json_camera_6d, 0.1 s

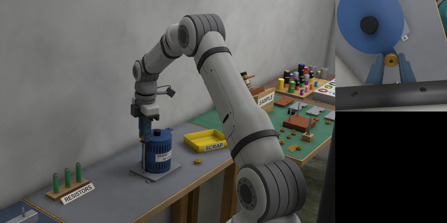R -75 80 1558, -4 93 37, 47 35 -81, 24. Camera 1603, 4 -93 -37
{"arm": {"position": [-0.075, 0.080, 1.558], "rotation": [0.880, -0.144, 0.453, 0.474, 0.345, -0.810], "gripper": 0.024}}

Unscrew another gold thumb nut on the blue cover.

{"arm": {"position": [-0.076, 0.081, 1.559], "rotation": [0.531, -0.294, 0.795, 0.846, 0.230, -0.480], "gripper": 0.014}}
